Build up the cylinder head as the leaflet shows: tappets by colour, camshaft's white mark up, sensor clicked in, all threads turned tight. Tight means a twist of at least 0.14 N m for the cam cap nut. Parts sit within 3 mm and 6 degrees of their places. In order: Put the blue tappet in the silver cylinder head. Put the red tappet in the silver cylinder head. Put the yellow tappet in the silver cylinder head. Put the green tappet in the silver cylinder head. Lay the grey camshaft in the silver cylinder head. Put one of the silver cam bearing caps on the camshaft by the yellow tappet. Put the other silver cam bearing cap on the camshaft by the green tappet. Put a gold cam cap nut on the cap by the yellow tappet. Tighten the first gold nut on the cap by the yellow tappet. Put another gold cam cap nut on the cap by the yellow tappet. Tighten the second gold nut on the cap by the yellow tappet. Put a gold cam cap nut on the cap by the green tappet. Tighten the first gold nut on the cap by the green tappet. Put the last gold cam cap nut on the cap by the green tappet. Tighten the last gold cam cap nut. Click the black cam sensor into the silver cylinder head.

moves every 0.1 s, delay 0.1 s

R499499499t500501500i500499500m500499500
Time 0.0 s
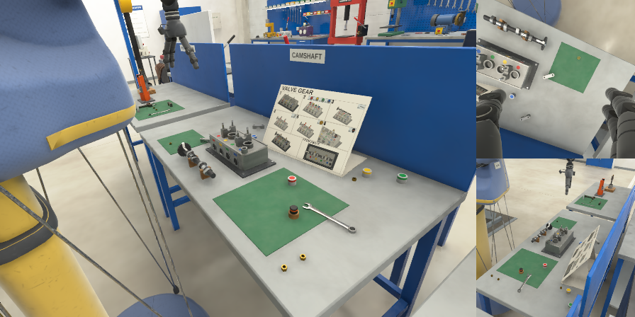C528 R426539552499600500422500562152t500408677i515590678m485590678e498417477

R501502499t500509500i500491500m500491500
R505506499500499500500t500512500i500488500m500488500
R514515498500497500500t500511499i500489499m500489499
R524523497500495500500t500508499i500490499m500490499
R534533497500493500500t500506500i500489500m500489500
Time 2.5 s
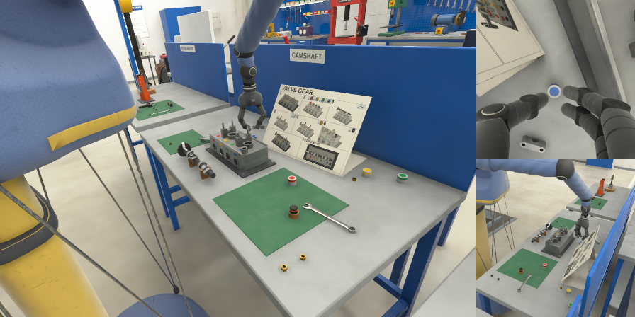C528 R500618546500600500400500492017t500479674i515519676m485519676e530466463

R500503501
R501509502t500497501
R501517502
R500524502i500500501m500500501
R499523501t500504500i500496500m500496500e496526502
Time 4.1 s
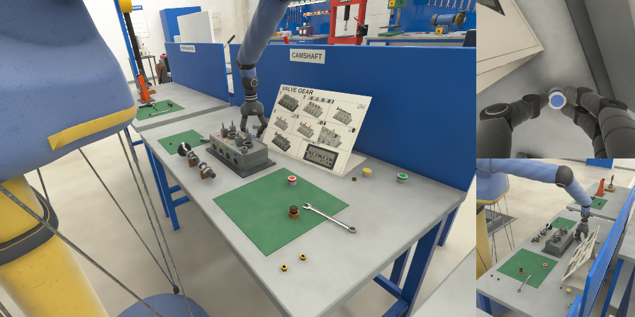C528 R500630547500600500400500492017t500479676i515519678m485519678e528477465

hold
R498492499
R498485498
R496472493500497500500
R493462485499493501500
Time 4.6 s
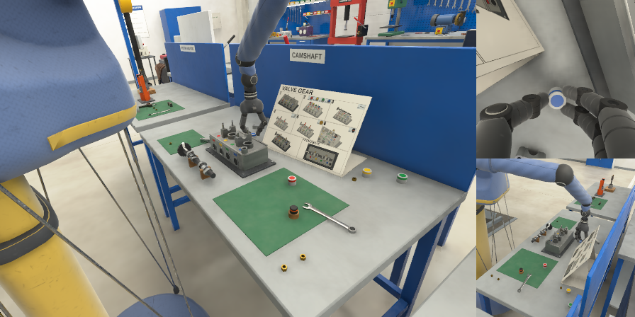C528 R500626547500600500400500492017t500479676i515519678m485519678e529474464

R492452474499489501500
R489450463499486502500e518457478
R489450456499483502500e519453473
R490452453498481502500
R492455449498479503500
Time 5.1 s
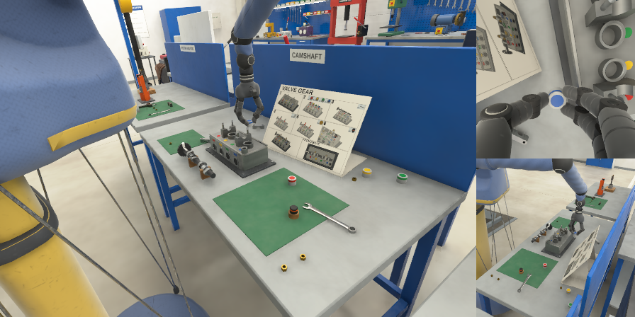C528 R496602529498600500405498468017t500479676i515519678m485519678e538454453

R494459446498479503500
R497465442498479503500e519467460
R497473442498481503500e518474460
R496485447498484502500e522497460
R495497455499488502500e521514465
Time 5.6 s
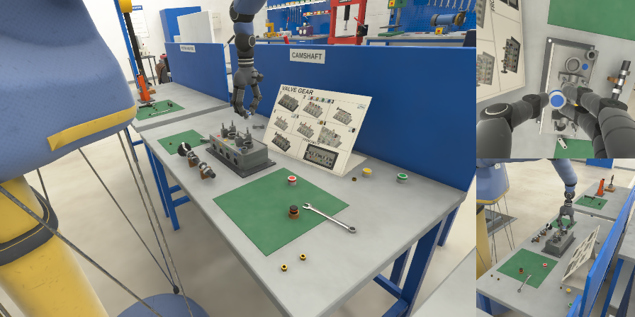C528 R495584501495600498423495436017t500479676i515519678m485519678e549434433

R493512465499490502500e515520478
R490523475499492501500e511529489
R490531485499493501500e509541495
R492532492499495501500e506537499
R496525496
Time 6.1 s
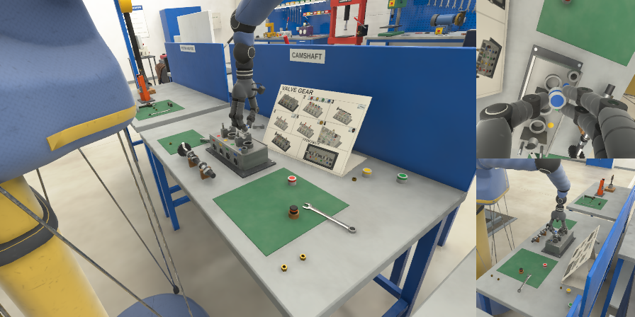C528 R492594486493600496434492425017t500479676i515519678m485519678e557447423

R498516499
R498507499
hold
hold
hold
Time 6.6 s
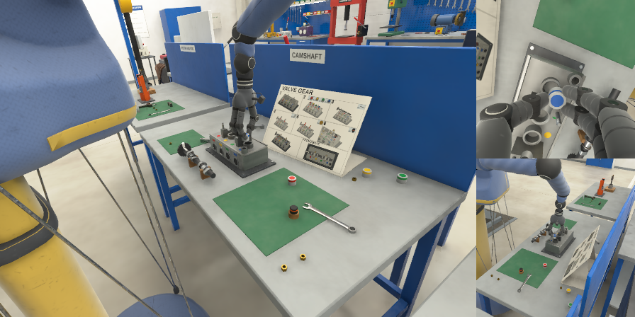C528 R491601486493600495435492424017t500479676i515519678m485519678e557454424

R503502502501500499500e503507495
R506505503e504515493
R504508502e505519492
R500509501e503520495
R499509500500499499500
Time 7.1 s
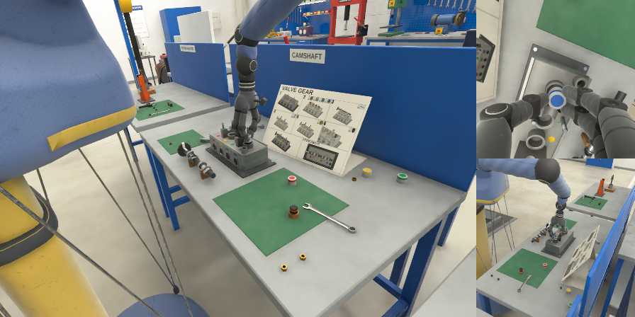C528 R493604487493600496435493424017t500479676i515519678m485519678e559458422

R498508500
hold
hold
hold
Rt500516494i500487495m500487495
Rt500505498i500495498m500496498
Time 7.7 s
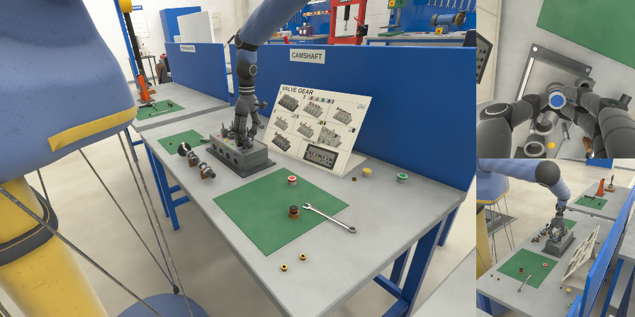C528 R493607487494600496435493424017t500479676i515519678m485519678e559462422

Rt500499500i500501500m500501500
Rt500498500i500502500m500502500
Rt500498500i500503500m500502500
R499499500m500502500
R499498500
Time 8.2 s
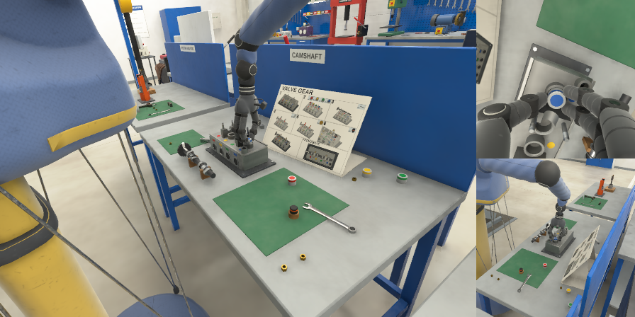C528 R493607487494600496435493424023t500475676i515522678m485521678e559462422

R499492500i500501500m500502500
R499485500t500497500i500504500m500505500
R499478499i500504500
R501475497500501500500t500497500
R507478488500503500500
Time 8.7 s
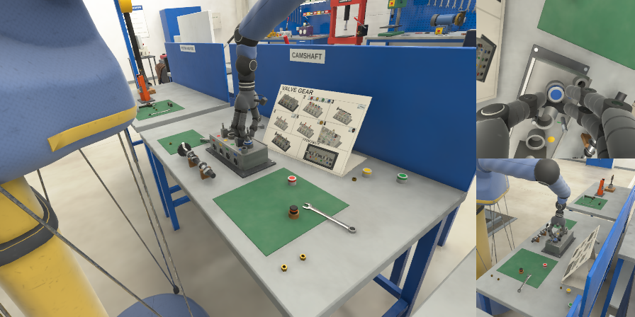C528 R493601487494600496435493424030t500473676i515525678m485526678e559459421

R516483477500504499500i500501500e511488469
R527494463500507498500e515495455
R535504453500510498500e517503443
R540513447500513498500e517509435
R541518447501514497500e514511433
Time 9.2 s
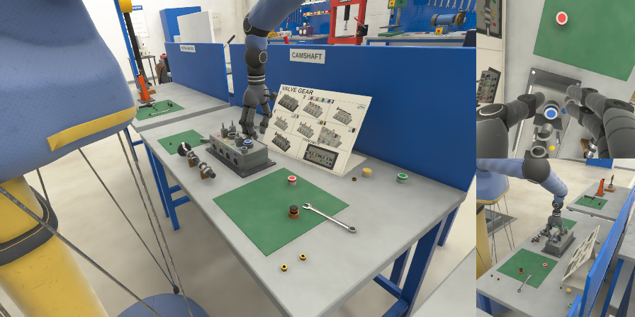C528 R507597470496600498426495433032t500472676i515527678m485527678e567455394

R540525447501513497500e510517435
R537528450501512497500e507519439
R529529461501510498500e504519454
R520529472500507498500
R510525485500504499500
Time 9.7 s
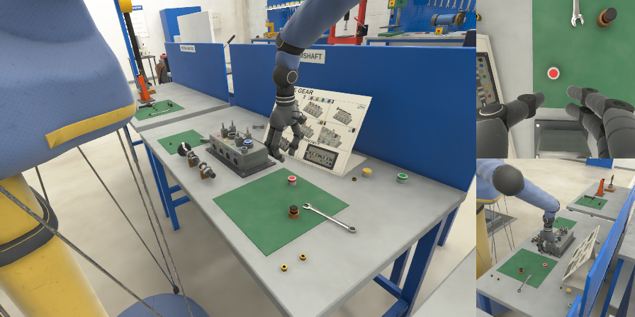C528 R526609447499600500414499449032t500472676i515527678m485527678e571462370

R504516495e500524486
R499509500e500520489
hold
hold
hold
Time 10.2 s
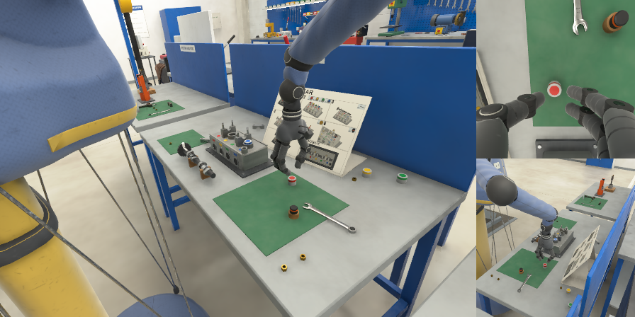C528 R529618443500600500412500452032t500472676i515527678m485527678e571470364

R500504500e500508495
R502510500e499515495
R501518500e499521495
R500521501t500503500i500496500m500496500e498521500
R499519500t500504500i500495500m500495500
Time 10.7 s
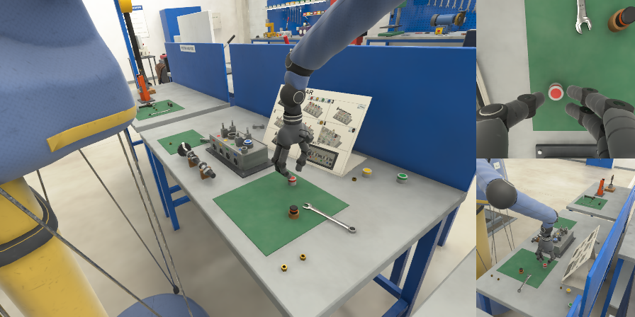C528 R530624443499600500412499452032t500472676i515527678m485527678e571478364

R499511500t500504500i500495500
R498504500t500504500i500495500m500495500
Rt500504500i500495500m500495500
Rt500499500i500495500m500500501
Rt500504499i500497499m500497499
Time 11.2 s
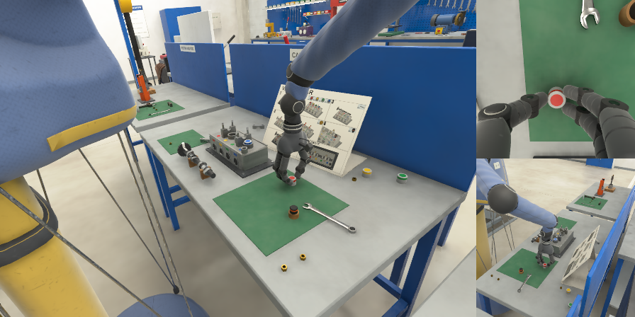C528 R530629443500600500412500452021t500477676i515520678m485521678e571480365

R499498500t500513495i500492496m500490496
R499492500t500517493i500489495m500487495
R498485501t500515494
R493474507500501500500t500515494i500488496
R486465515t500516494m500487495
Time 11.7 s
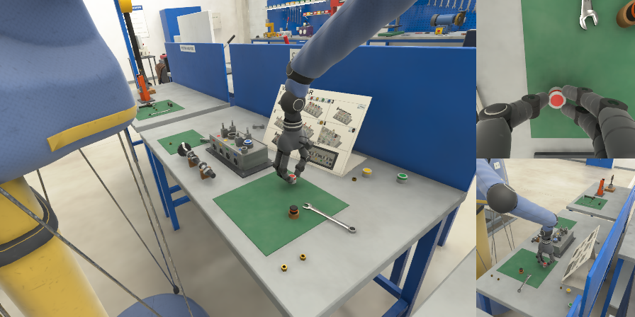C528 R530626444500600500412500452018t500478675i515519677m485520678e571478364

R477459528500502499500t500518493i500486495m500485494e501483526
R470457538500503500500t500520492i500485494m500484494e500480539
R465457544499504500500t500521492i500483494m500483494
R464460544499504500500
R462462545500505500500
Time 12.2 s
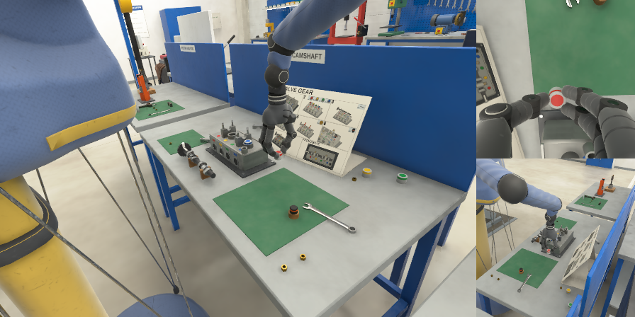C528 R518606459500600501410500456017t500479676i515519677m485520678e570469379

R463464545500505500500m500482493e490484554
R462466546500505500500e487483556
R460468549500505500500e485484556
R460473550500505501500e480489557
R460478553500505501500e477491558
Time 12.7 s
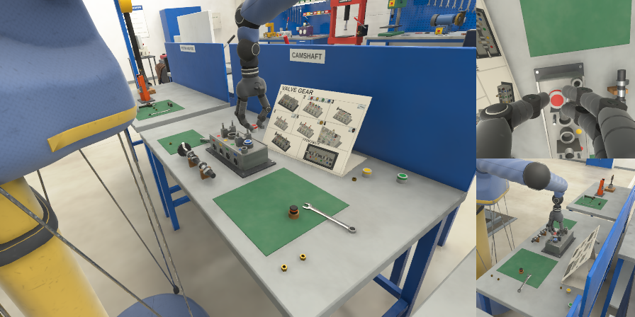C528 R498588483500600501406500465017t500479676i515519678m485520678e564461409

R461486555500505500500e474497559
R462492555500504500500e472502556
R463501555501504500500e470508553
R466508552501504500500e469513549
R473515544501503500500e475515539
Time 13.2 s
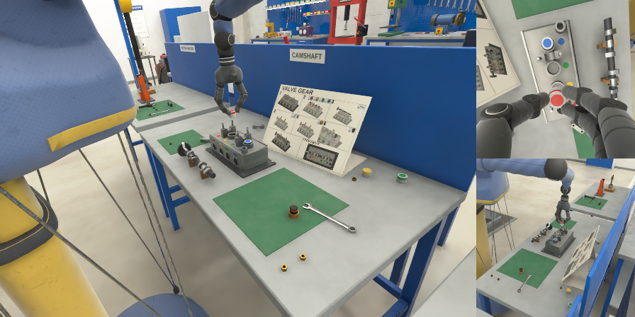C528 R477583511500600500404500473017t500479676i515519678m485520678e548459440

R479525532501502500500e480520530
R488529519
R493533508501501500500
R499525501
R499517499
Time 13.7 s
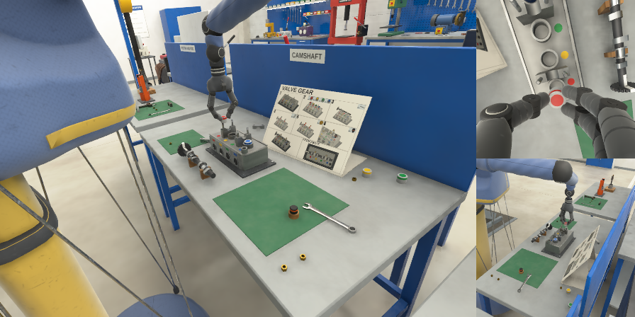C528 R468595527500600500403499477017t500479676i515519678m485520678e537469455

R499508500
hold
hold
hold
R499503499
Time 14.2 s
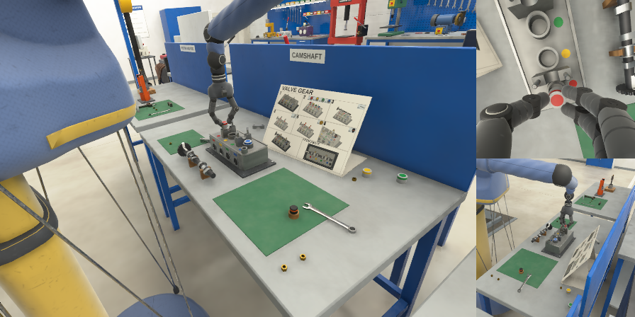C528 R468600527499600500403500477017t500479676i515519678m485520678e537472456

R499508498
R498511498
R498510500
R499508501
R499507500
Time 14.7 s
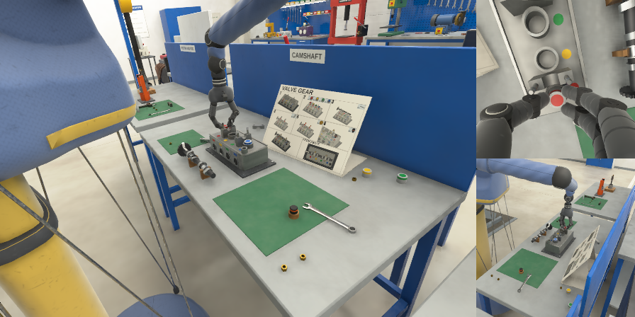C528 R468605527499600500403499477017t500479676i515519678m485520678e537475456

R498504499
hold
hold
hold
Rt500511496i500492497m500491497
Rt500501500i500499500m500499500
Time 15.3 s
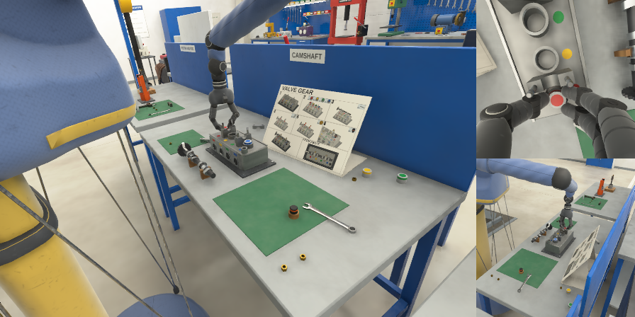C528 R468607526499600500403499477018t500479676i515518678m485519678e537477456

Rt500499500i500501500m500501500
Rt500498499i500503500m500503500
Rt500499499
hold
R499496500t500501500i500502500m500502500
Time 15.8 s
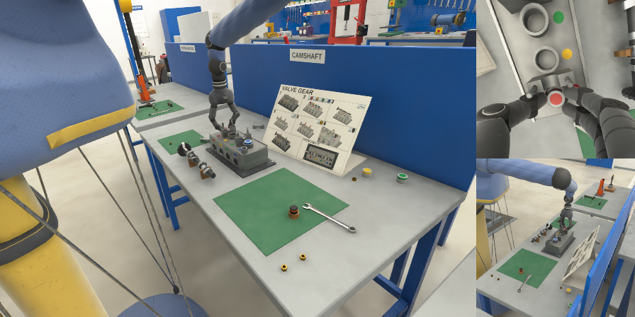C528 R468607526499600500403499477022t500475676i515520677m485521677e537477456

R499490500
R499481500t500497500i500506500m500505500
R499472500i500505501e503482498
R502466498500499500500t500496501m500503501
R507462495500498500500
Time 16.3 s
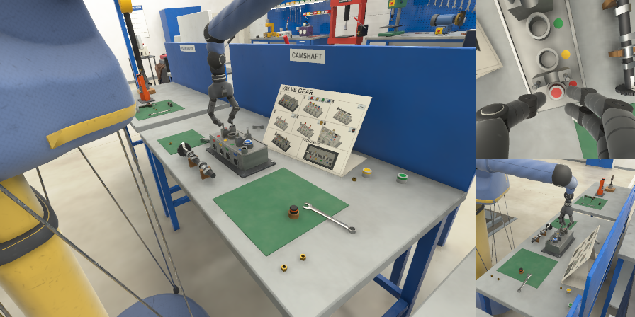C528 R468596526499600501403500476031t500473676i515526678m485526678e538470454

R517465489500497500500i500501500
R527472482500496500500e519479473
R538483474499496500500e525484464
R547494466499495500500e530492453
R553502462499494500500e531497447
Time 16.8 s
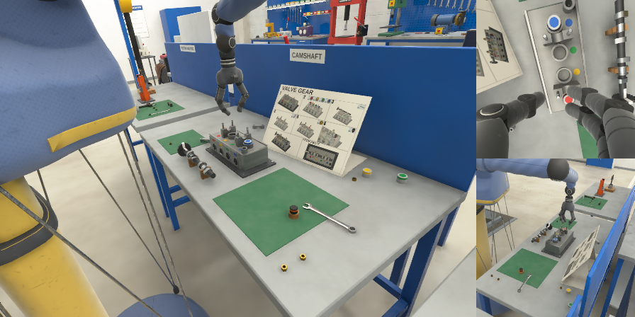C528 R482584517499600501404500471033t500471677i515527678m485527678e547461443

R554510458499493500500e528502446
R553508460500492500500e526500444
R553510458500492499500e523501444
R552511456500492499500e520503443
R552507456500491499500e518500441
